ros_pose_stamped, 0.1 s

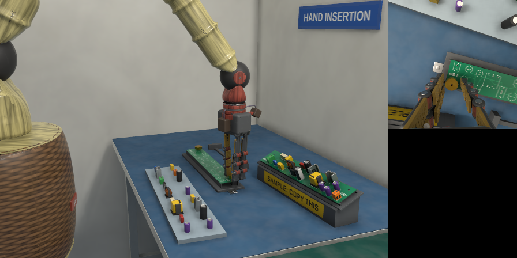R 639 101 48, -1 0 -100, -52 85 0, 34. Base. Camera 450 -993 466, 7 97 -25, 100 -7 -2
pose: {position: {x: 0.6387, y: 0.1013, z: 0.0480}, orientation: {x: 0.270, y: -0.963, z: -0.001, w: 0.003}}
gripper: {position: 0.0337}
base: {forward: 0.0000, left: 0.0000, turn_left: 0.000}

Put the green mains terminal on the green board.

pose: {position: {x: 0.6394, y: 0.1013, z: 0.0561}, orientation: {x: 0.269, y: -0.963, z: -0.001, w: 0.003}}
base: {forward: 0.0002, left: -0.0001, turn_left: 0.000}
